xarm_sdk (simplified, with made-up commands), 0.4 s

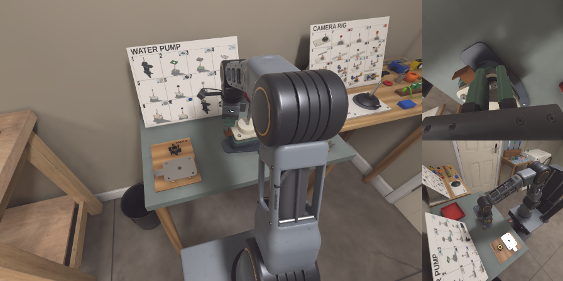R 509 -46 98, 0 0 -100, 94 -33 0, 15. Base. Head -14 49. Camera 16 147 590, 64 -16 -75, -25 -97 0
arm.set_servo_cartesian([509.4, -45.6, 98.2, 179.8, 0.0, 70.7])
arm.set_gripper_position(136)
base.move(0.0, 0.0, 0.0)
head.move(-14.3, 48.6)

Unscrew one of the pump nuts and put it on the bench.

arm.set_servo_cartesian([518.2, -55.2, 98.0, 179.9, 0.1, 16.5])
